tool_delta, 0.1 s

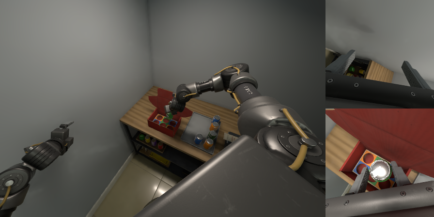R 54 614 573, -14 82 56, 97 0 25, 52. L -490 522 321, -30 55 78, 18 -77 61, 110. Base. Head -31 46. Camera 814, 0 72 69, 100 0 0

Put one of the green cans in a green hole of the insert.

R514484529500500500494 L500500500 B500500500 E501500
